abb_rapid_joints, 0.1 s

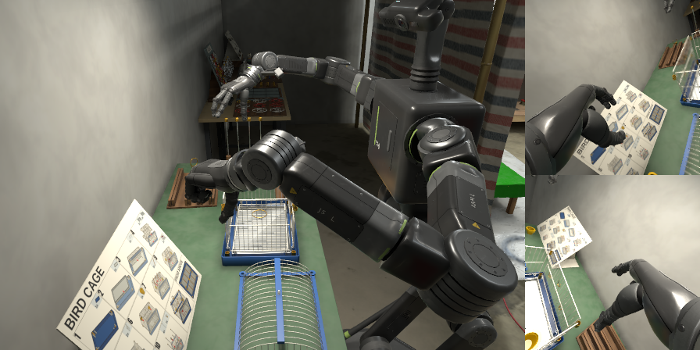R joints 104 76 -91 106 108 -45 -13, 488 -289 375, 26 22 -94, 72 60 34, 96, tips 15 -12 123, 24 104 125, 7 106 125, -10 40 66, -22 39 59. L joints 63 71 -41 105 98 -58 -11, 489 291 377, 26 -22 -94, -72 61 -34, 55, tips 15 -12 124, 24 -82 125, 6 -82 126, -10 -40 66, -21 -39 60. Torso joints 379. Base. Camera 385 922 752, 0 -90 -44, -100 1 -2
T_ROB_R: MoveAbsJ [103.8,76.3,-90.7,106.0,107.7,-45.3,-13.2], vmax, fine, tool0;
T_ROB_R: g_MoveTo 96.0;
T_ROB_R: Set_thumb [15.5,-12.2,122.6];
T_ROB_R: Set_index [23.8,104.4,124.8];
T_ROB_R: Set_middle [6.6,106.1,125.0];
T_ROB_R: Set_ring [-9.6,40.1,66.1];
T_ROB_R: Set_little [-21.6,39.0,59.2];
T_ROB_L: MoveAbsJ [62.6,71.3,-40.6,105.2,97.9,-58.1,-11.3], vmax, fine, tool0;
T_ROB_L: g_MoveTo 55.2;
T_ROB_L: Set_thumb [15.1,-11.7,124.4];
T_ROB_L: Set_index [23.8,-81.6,125.2];
T_ROB_L: Set_middle [6.4,-82.2,125.6];
T_ROB_L: Set_ring [-9.8,-39.9,65.9];
T_ROB_L: Set_little [-21.4,-38.6,59.7];
Set_torso [379.2];
Set_base [0.0,0.0,0.0];

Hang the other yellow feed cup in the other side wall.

T_ROB_R: Set_thumb [15.5,-12.1,122.6];
T_ROB_R: Set_index [24.0,106.3,124.6];
T_ROB_R: Set_middle [6.7,106.0,125.0];
T_ROB_R: Set_ring [-9.7,40.1,66.2];
T_ROB_R: Set_little [-21.4,39.3,58.9];
T_ROB_L: MoveAbsJ [62.6,71.3,-40.6,105.3,97.9,-58.1,-11.3], vmax, fine, tool0;
T_ROB_L: g_MoveTo 55.5;
T_ROB_L: Set_thumb [15.2,-11.9,124.4];
T_ROB_L: Set_index [23.7,-81.8,125.2];
T_ROB_L: Set_middle [6.3,-82.2,125.6];
T_ROB_L: Set_ring [-9.8,-39.9,65.8];
T_ROB_L: Set_little [-21.0,-39.1,59.3];
Set_base [-16.5,53.5,-0.1];
